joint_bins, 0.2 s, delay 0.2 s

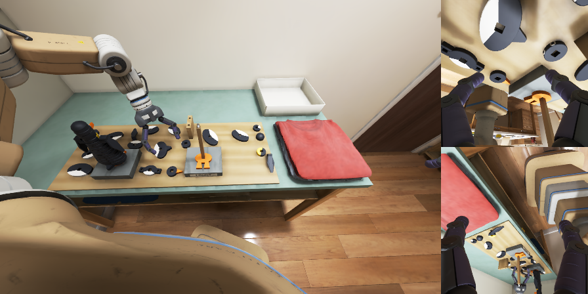R joints 146 60 -113 119 -84 40 -19, 322 -317 1041, 5 26 -97, -98 18 0, 126, tips 0 -74 146, 0 74 147. L joints 114 54 -126 93 -66 34 -76, 362 348 859, -17 -36 -92, 91 -42 0, 88, tips 0 53 146, 0 -52 147. Torso joints 435. Base. Head 20 52. Camera 97 26 1297, 58 21 -79, 34 -94 0

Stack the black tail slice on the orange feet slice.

128 128 128 128 128 128 128 255 128 128 128 128 128 128 124 112 112 109 128 138 87 179 128 128 128 128 128 128 128 128 128 128 128 128
